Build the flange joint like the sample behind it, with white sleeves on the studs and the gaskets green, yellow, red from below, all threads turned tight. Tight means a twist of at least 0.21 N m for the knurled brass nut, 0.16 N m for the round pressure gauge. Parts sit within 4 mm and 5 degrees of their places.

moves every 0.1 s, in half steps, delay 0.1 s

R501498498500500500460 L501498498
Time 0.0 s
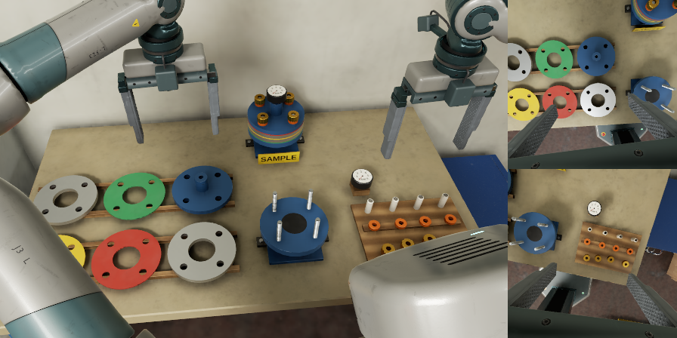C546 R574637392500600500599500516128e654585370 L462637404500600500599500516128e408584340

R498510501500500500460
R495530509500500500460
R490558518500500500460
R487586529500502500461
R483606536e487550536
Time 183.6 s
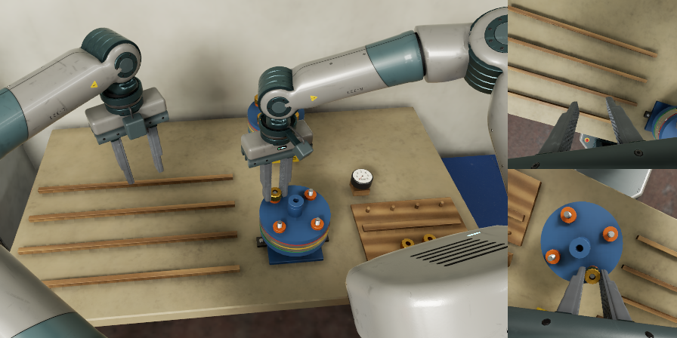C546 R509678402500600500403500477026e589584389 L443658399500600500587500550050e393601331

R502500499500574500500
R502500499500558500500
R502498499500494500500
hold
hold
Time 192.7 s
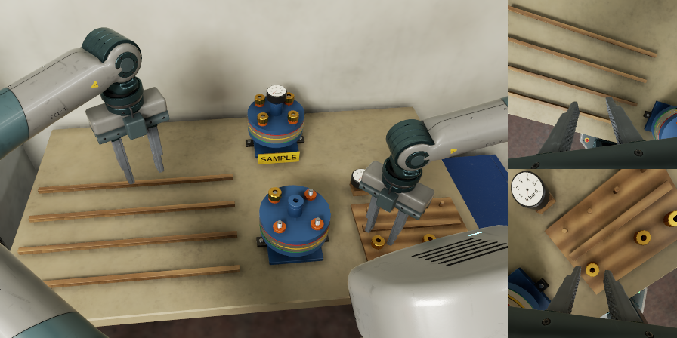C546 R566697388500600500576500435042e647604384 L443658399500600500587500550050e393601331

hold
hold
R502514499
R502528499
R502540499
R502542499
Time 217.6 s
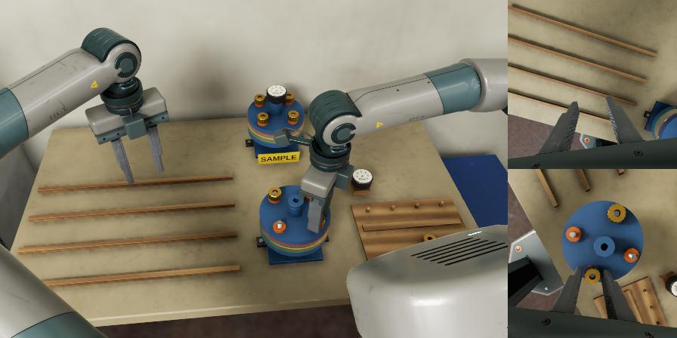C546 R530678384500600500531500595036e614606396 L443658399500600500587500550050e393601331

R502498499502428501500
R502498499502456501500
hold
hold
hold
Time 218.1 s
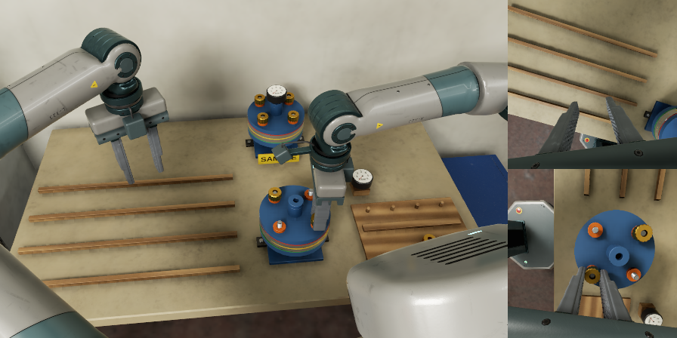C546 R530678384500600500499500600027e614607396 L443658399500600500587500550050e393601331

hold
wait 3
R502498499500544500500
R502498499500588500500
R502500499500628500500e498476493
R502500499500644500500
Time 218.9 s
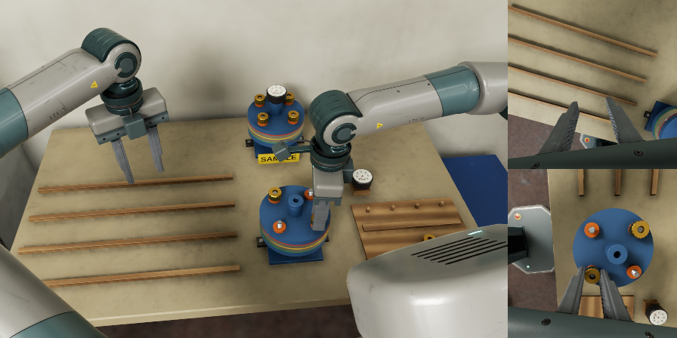C546 R530678384500600500523500597027e614606396 L443658399500600500587500550050e393601331

R502500499500650500500
R502500499500652500500e497466491
R502500499500652500500
R502500499500652500500
R502500499500652500500e495464488
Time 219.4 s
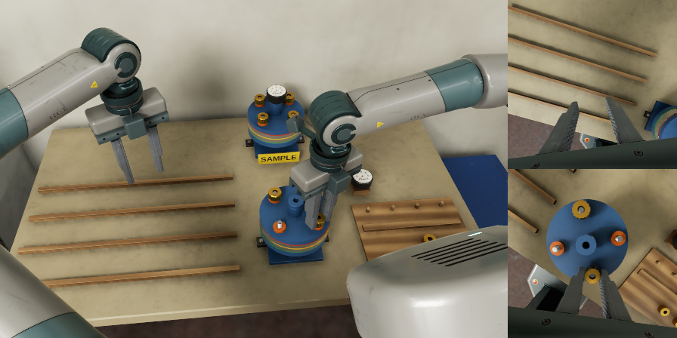C546 R530678384500600500593500536027e613599394 L443658399500600500586500550050e393601331

R502500499500652500500
R502500499500654500500
R504500499500654500500e491462487
R504500499500654500500
R504500499500652500500
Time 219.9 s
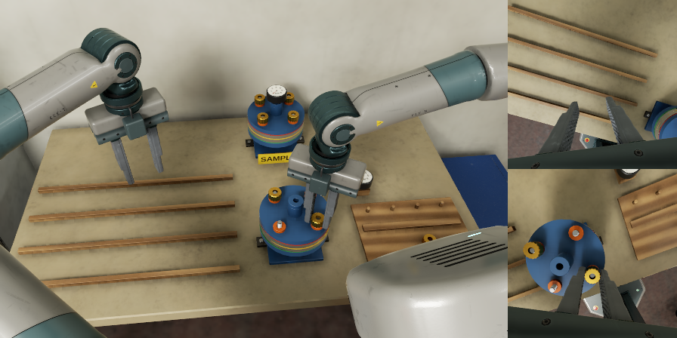C546 R530678384500600500580500441027e612591391 L443658399500600500586500550050e393601331

R504500499500652500500e488458484
R504500499500652500500
R505500497500652500500
R505500497500654500500e486454479
R505500497500654500500
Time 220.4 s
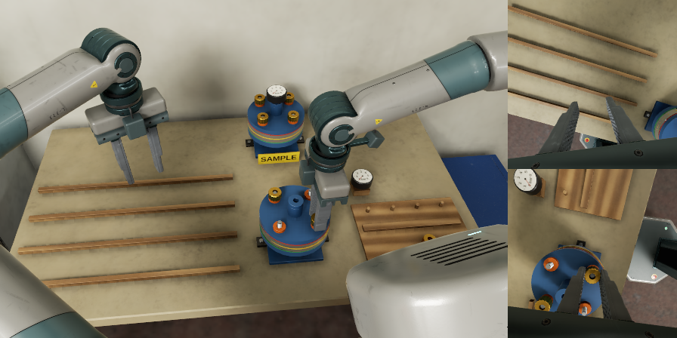C546 R530678384500600500494500400027e610583388 L443658399500600500587500550050e393601331

R505500497500654500500e480450475
R505500497500652500500
R505500497500652500500e475448471
R505500497500652500500
R505500497500652500500
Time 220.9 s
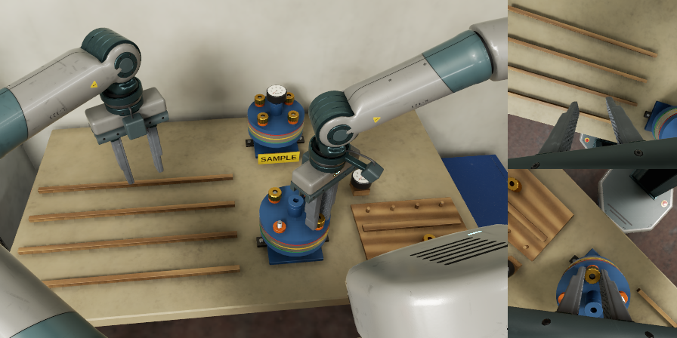C546 R530678384500600500413500451027e606573383 L443658399500600500587500550050e393601331

R503500497500652500500e465446464
R503500497500652500500
R503500497500654500500
R503500497500650500500
R503500497500632500500
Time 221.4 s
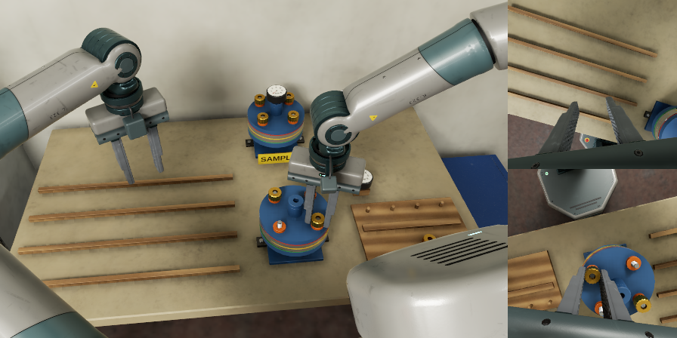C546 R530678384500600500412500547027e600562375 L443658399500600500587500550050e393601331

R503498497500598500510
R503498497500524500509
R503498497500450500500e513520519
R502498499500392500500
R502500499500364500500
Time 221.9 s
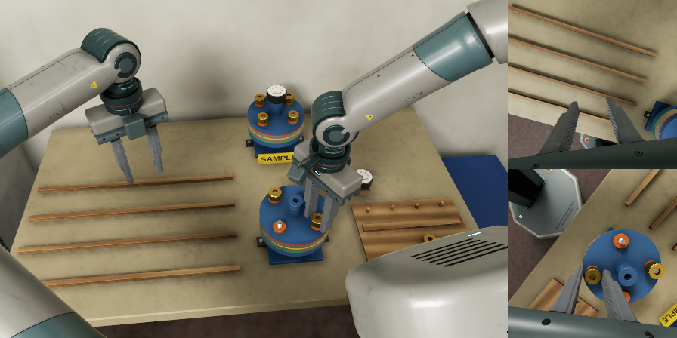C546 R530678384500600500431500573036e598561374 L443658399500600500586500550050e393601331

R502500499500354500500
R502498501500350500500
R502498499500350500500e535562542
R502498499499348502500
R502498499499348502500
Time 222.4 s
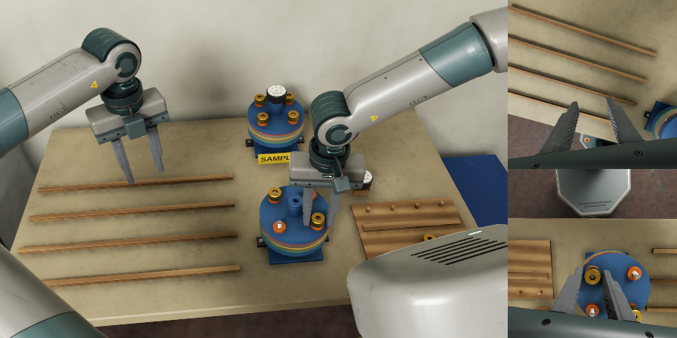C546 R530678384500600500401500486036e605572382 L443658399500600500587500550050e393601331

R502500499499348502500e524558532
R502500499500348500500
R501500498502348501500
R501498498500348500500
R502498499500350500500e516552524
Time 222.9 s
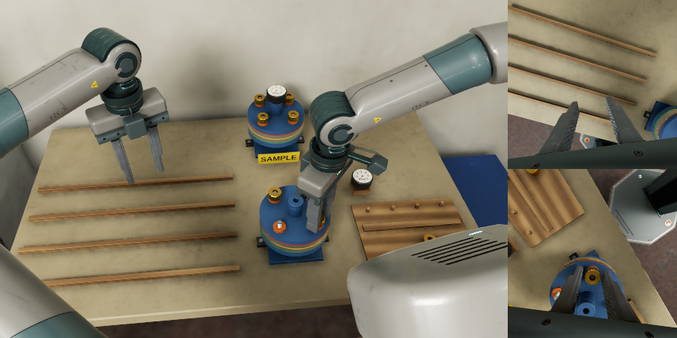C546 R530678384500600500458500409036e610582387 L443658399500600500587500550050e393601331

R502498499500350500500
R502498499500348500500e511546520
R501498498500348500500
R502500499500348500500e509544517
R502500499500348500500
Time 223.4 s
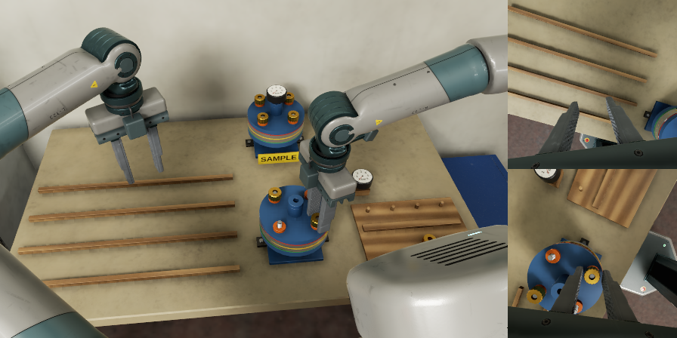C546 R530678384500600500553500415036e612591391 L443658399500600500587500550050e393601331

R502500499500348500500
R502498499500348500500e506542514
R502498499500348500500
R503498497500348500500e503536511
R503498497500348500500
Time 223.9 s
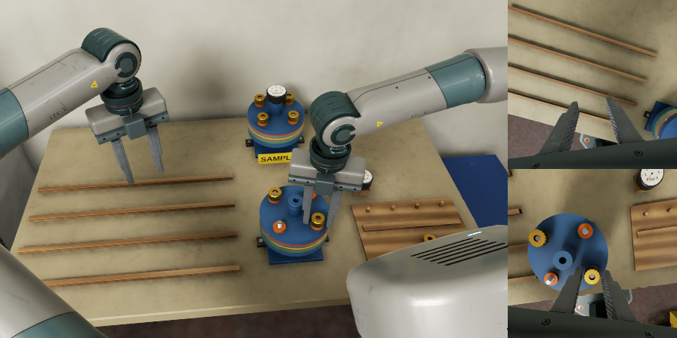C546 R530678384500600500600500499036e613598394 L443658399500600500587500550050e393601331

R502500499500348500500
R502500499500350500500e501536511
R502500499500350500500
R502498499500352500500
R501498498500370500500e498528508
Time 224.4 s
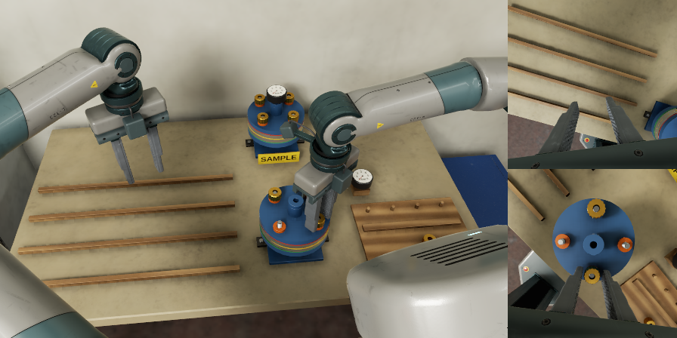C546 R530678384500600500556500583036e614605396 L443658399500600500587500550050e393601331

R501498498500394500479
R501498498502428501500
R502500499502456501500
hold
hold
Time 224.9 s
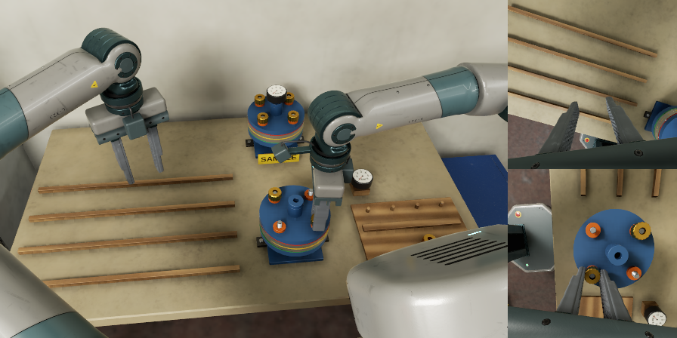C546 R530678384500600500501500600027e614608396 L443658399500600500587500550050e393601331

hold
hold
hold
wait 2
R502500499500544500500
R502500499500590500500e499482496
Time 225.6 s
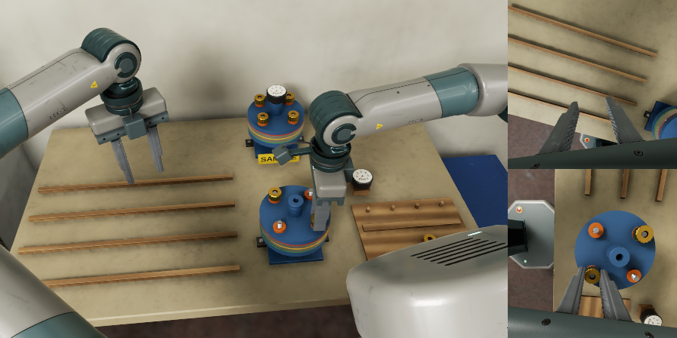C546 R530678384500600500501500600026e614608396 L443658399500600500586500550050e393601331

R502500499500630500500
R502500499500646500500
R502500499500652500500e494470492
R502500499500654500500
R502500499500654500500e495464490
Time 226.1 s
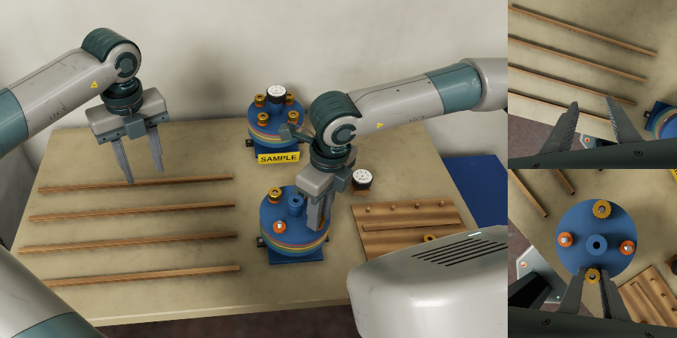C546 R530678384500600500579500561026e614602395 L443658399500600500587500550050e393601331

R502500499500654500500
R502500499500654500500
R502500499500656500500e493464488
R502500499500656500500
R502500499500656500500
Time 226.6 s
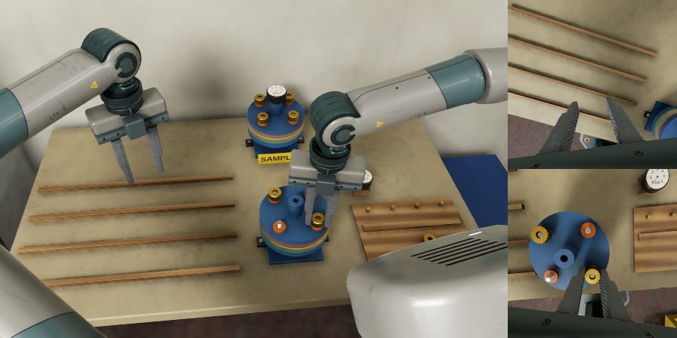C546 R530678384500600500594500465026e613595393 L443658399500600500586500550050e393601331

R504500499500654500500e492458485
R504500499500654500500
R504500499500654500500
R504500499500656500500e488458484
R505500497500656500500
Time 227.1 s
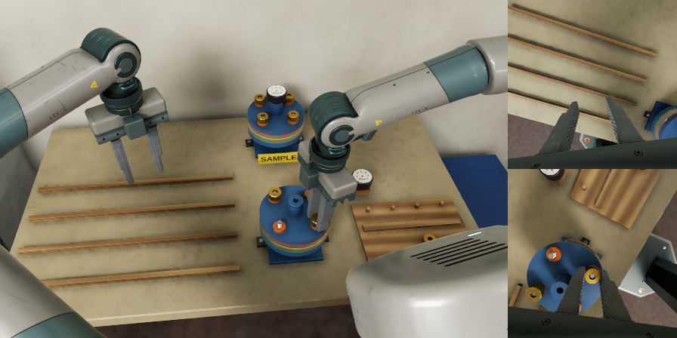C546 R530678384500600500520500402026e611587390 L443658399500600500586500550050e393601331

R505500497500652500500
R505500497500636500500e487460481
R505500497500618500500
R505500497500604500500
R503500497500596500500
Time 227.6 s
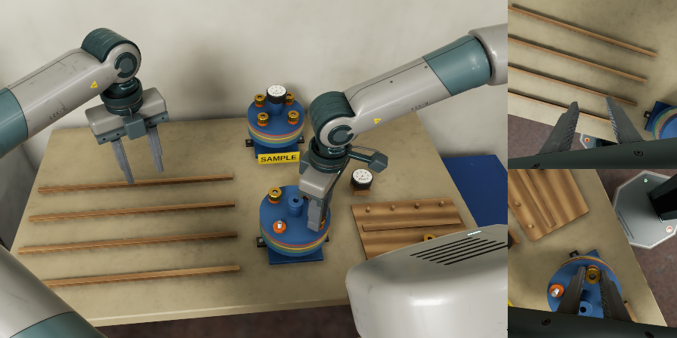C546 R530678384500600500437500422026e609579386 L443658399500600500586500550050e393601331

R503500497500594500500e486470483
R503500497500592500500
R503500497500592500500
R503500497500588500500
R503500497500574500500
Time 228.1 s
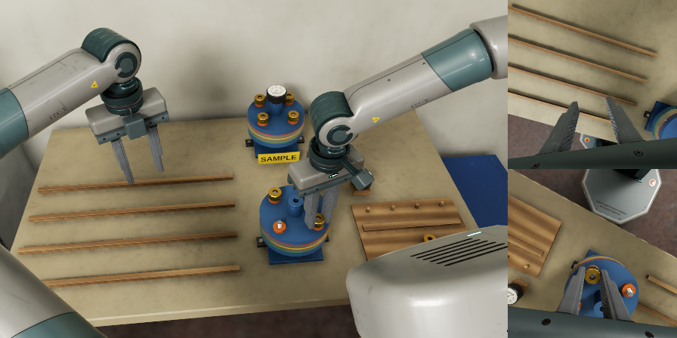C546 R530678384500600500404500471027e606573383 L443658399500600500587500550050e393601331

R503500497500558500500
R503500497500544500500
R502498499500498500500
hold
hold
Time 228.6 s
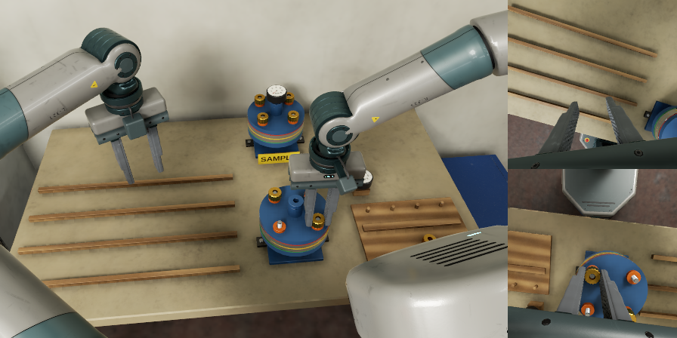C546 R530678384500600500400500492027e605572381 L443658399500600500587500550050e393601331

hold
hold
R502498499500538500500
R502498499500584500500e479468479
R502498499500626500500
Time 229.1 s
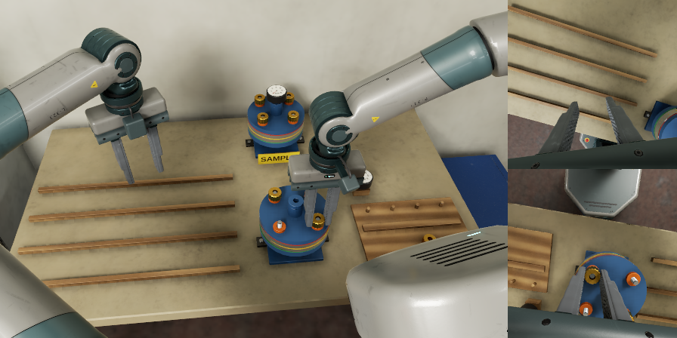C546 R530678384500600500400500501027e605571381 L443658399500600500587500550050e393601331

R502498499500640500500
R502498499500610500500
hold
R502498499
hold
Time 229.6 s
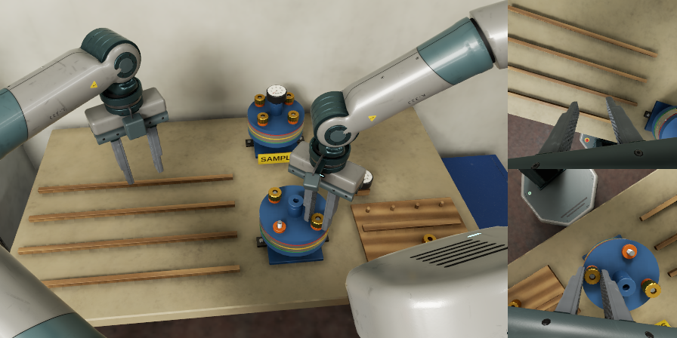C546 R530679384500600500420500560029e600564376 L443658399500600500587500550050e393601331

hold
hold
R501498498502502501510
hold
hold
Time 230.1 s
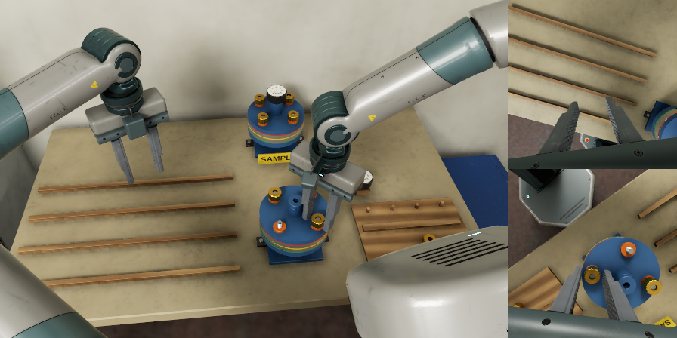C546 R530678384500600500421499561038e600563375 L443658399500600500587500550050e393601331

hold
R503496497
R505474497
R507450498500498500500
R517442499500486500500
R529450501500474500504
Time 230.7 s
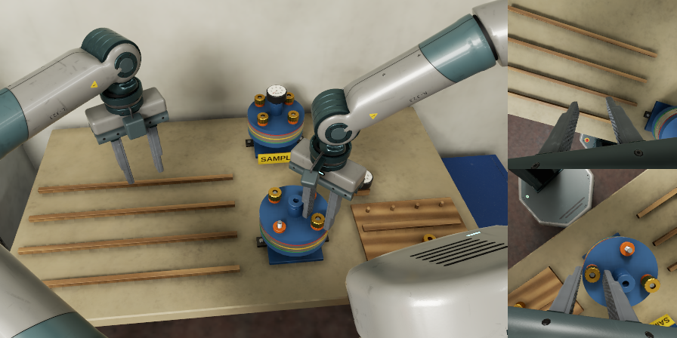C546 R530675384500600500421499561038e602561374 L443658399500600500587500550050e393601331

R544472501500462500500
R551490503500454500500
R558504503500450500500
R558512503500448500500
R558514501500446500500
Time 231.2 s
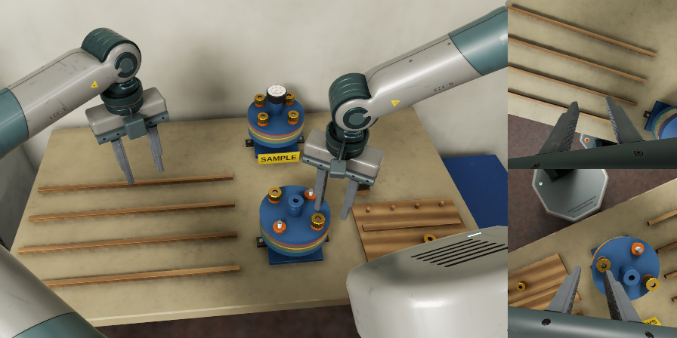C546 R538671384499600500408499539042e615564374 L443658399500600500587500550050e393601331

R558518501501446498500
R558520501500446500500
R560522502500448500500
R560522502500448500500e559536506
R560524502501448498500
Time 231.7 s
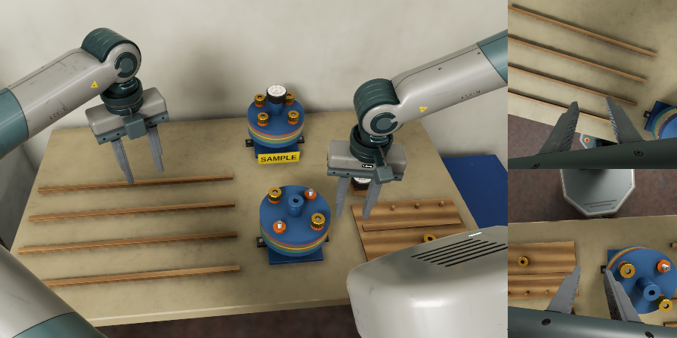C546 R549674385499600500400499504042e627571376 L443658399500600500587500550050e393601331

R558524501501446498500
R558524503500446500500
R558524501500446500500
R558526503500448500500
R558526501500448500500
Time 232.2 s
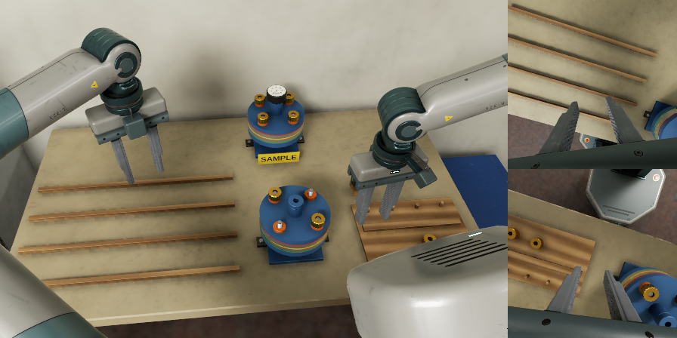C546 R560679386500600500405500469042e638578376 L443658399500600500587500550050e393601331

R558526501500448500500e554536494
R558526501500446500500
R558526503500446500500
R558526501501446498500
R558526503501448498500
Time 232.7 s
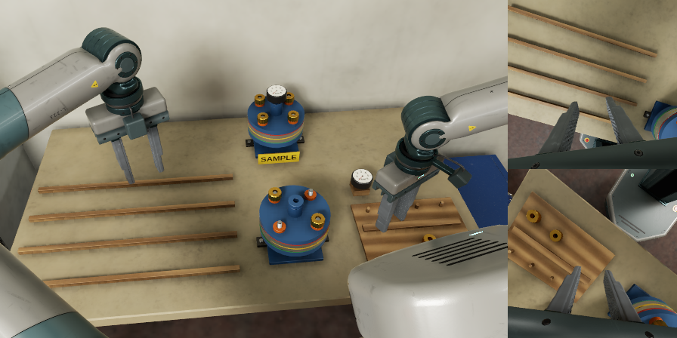C546 R570684387499600500421499438042e650585374 L443658399500600500587500550050e393601331

R558526501502448501500
R558526501500448500500e564564484
R558526501500446500500e564566482
R558526503500446500500e558560480
R558528503500446500500
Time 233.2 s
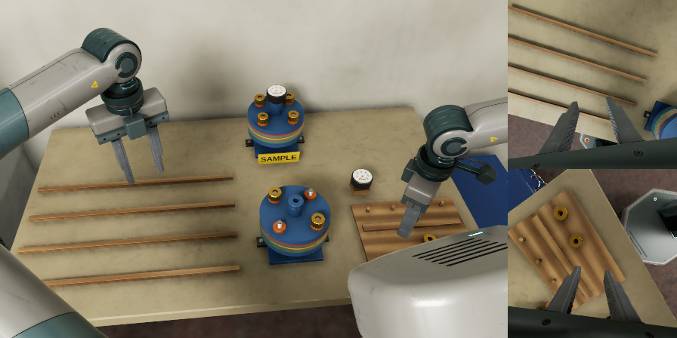C546 R581690387500600500447500415042e661596370 L443658399500600500586500550050e393601331

R556528502500448500500
R556530502502448499500
R554532502502450499500e547552475
R546534501501458498500e541554481
R535534500500468500500e531552487
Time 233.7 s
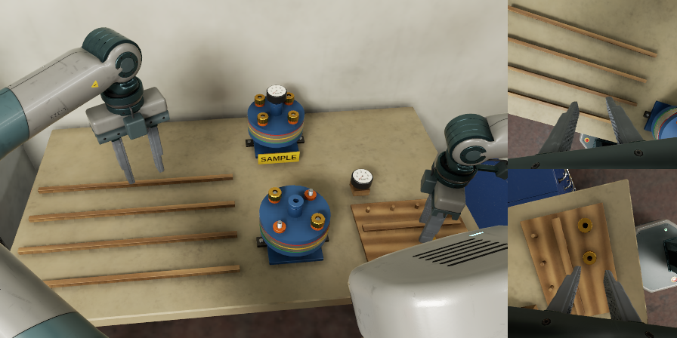C546 R592695388500600500479500402042e671605365 L444658399500600500587500550050e393601331

R523524501500480500500
R513514500
hold
hold
hold
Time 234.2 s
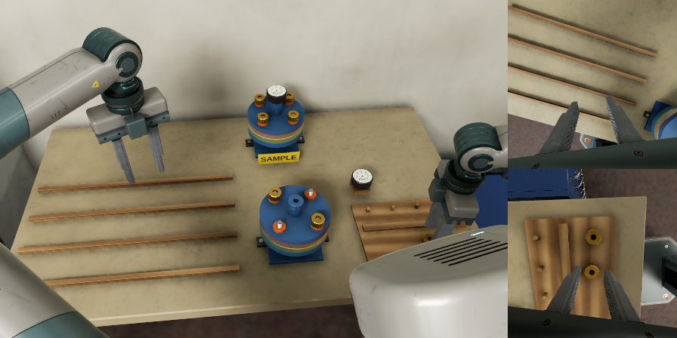C546 R595699389500600500490500400042e674609364 L444658399500600500587500550050e393601331

hold
hold
R499498498
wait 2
R498510499
R498520499
R498528499
R498528499
R499522498
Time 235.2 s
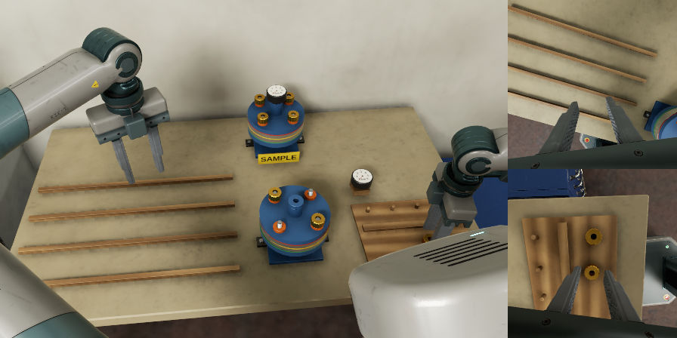C546 R595702389500600500490500400042e673611365 L444658399500600500587500550050e393601331

R501516498
hold
R501504498
hold
R499498498500500500472
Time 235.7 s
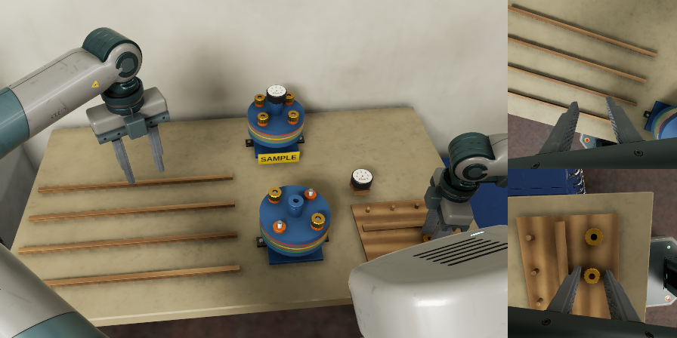C546 R595705389500600500490500400042e673612366 L444658399500600500587500550050e393601331

R499498498
hold
hold
R501498498
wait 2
R496474499500496500500
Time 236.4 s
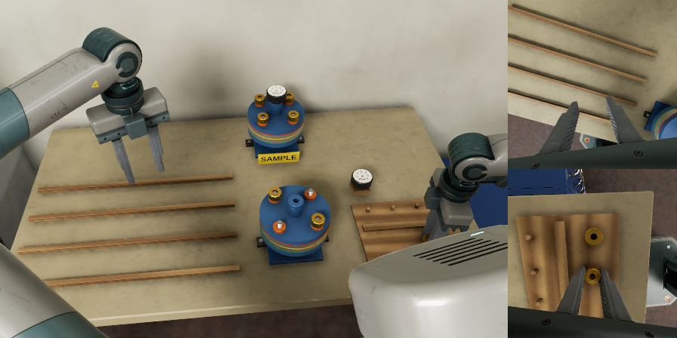C546 R595705389500600500490500400027e673612366 L444658399500600500587500550050e393601331

R488450498500490500500
R468432496500478500500e476458511
R447428494500464500500e459450525
R433434492500454500500
R427444492500448500500
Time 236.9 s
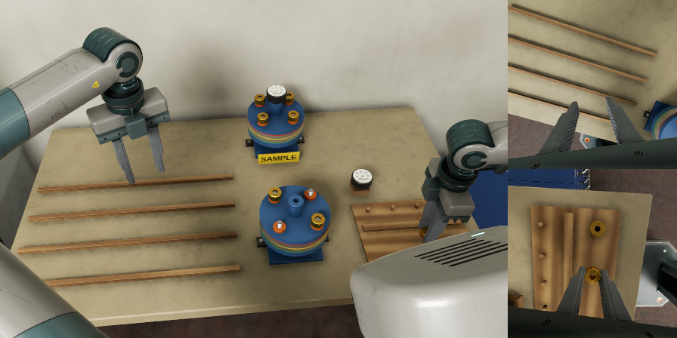C546 R589695388500600500506500400027e668605368 L444658399500600500586500550050e393601331

R423454491500448500500
R423458491500446500500
R423460493500446500500e428466543
R423462491500446500500e425466540
R423462493500446500500
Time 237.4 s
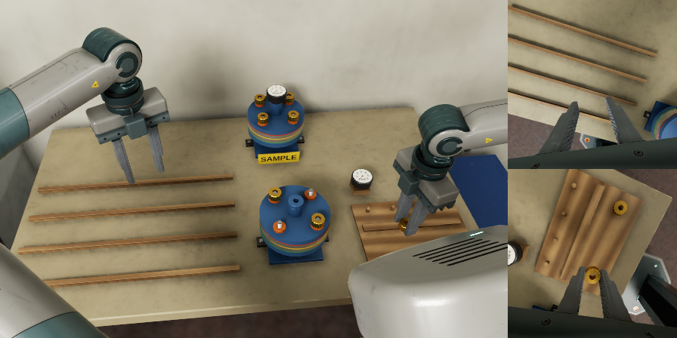C546 R574687387500600500540500408027e656598376 L444658399500600500587500550050e393601331

R421462491500446500500
R423460493499446502500
R423462491499446502500
R423462491499448502500
R423462491500448500500e425478527
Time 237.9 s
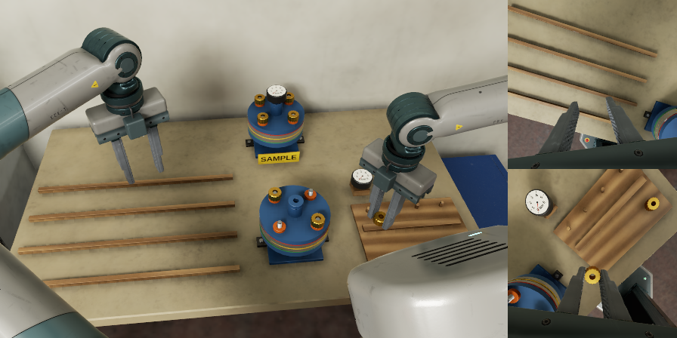C546 R559680386500600500569500428027e642593382 L443658399500600500587500550050e393601331

R423462491500446500500e423478525
R423462493502446501500e424480523
R423464493502446501500e424486523
R425466494500446500500e426490521
R425470492500446500500e426494521
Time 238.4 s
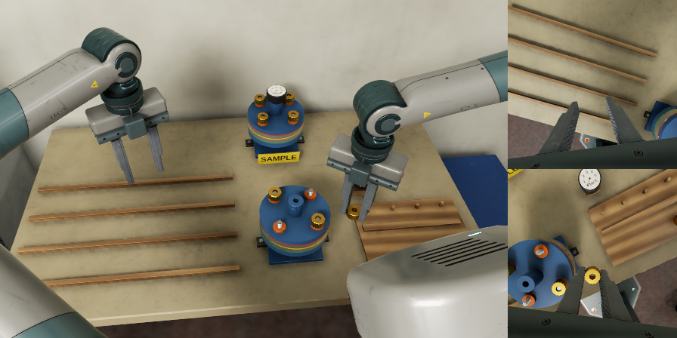C546 R545673385500600500590500456027e628589387 L443658399500600500587500550050e393601331

R425472492499446502500e428494518
R423476491499446502500e425500519
R423478491499446502500
R423482491500448500500
R425486492502448501500
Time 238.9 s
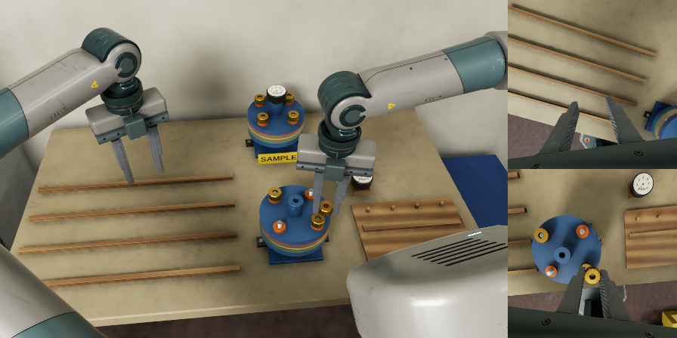C546 R530669384500600500600500491027e614589390 L443658399500600500587500550050e393601331

R425490492502448501500
R425496492500446500500
R427502492500446500500e425518513
R429512493499450502500e428522511
R444524493501460502500
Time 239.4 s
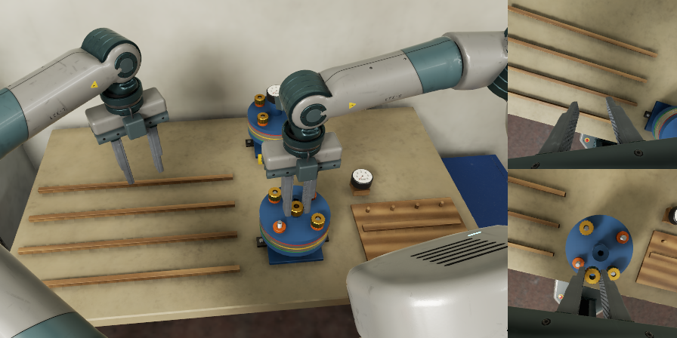C546 R515668383501600500597499525027e599591392 L443658399500600500587500550050e393601331

R459534496501470502500
R478530497
hold
hold
hold
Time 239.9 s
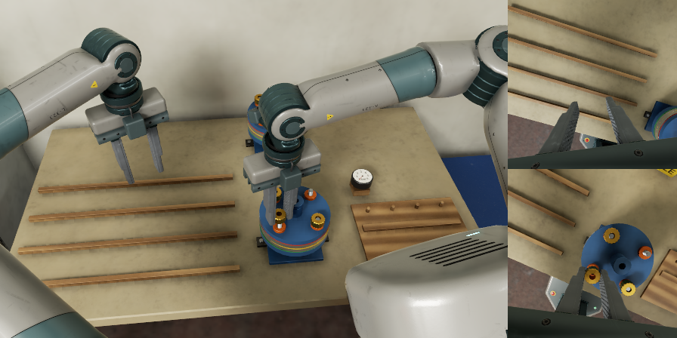C546 R510673382500600500593500538027e593595394 L443658399500600500587500550050e393601331

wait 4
R505498497
hold
hold
hold
R502496499
hold
hold
R502500499
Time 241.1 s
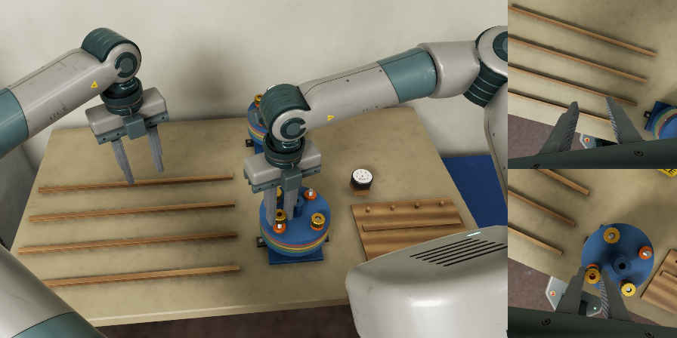C546 R510673382500600500593500538027e594595394 L443658399500600500587500550050e393601331

R503504497
R505508497
R505510497
R503510497
R503510497
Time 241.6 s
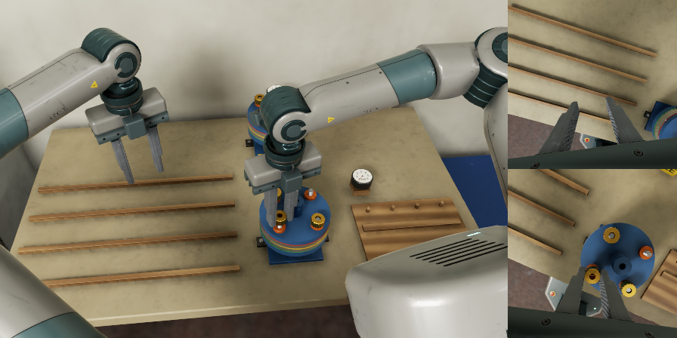C546 R510675382500600500593500538027e594596394 L443658399500600500587500550050e393601331

R503510497
R503512497
R502512499
hold
hold
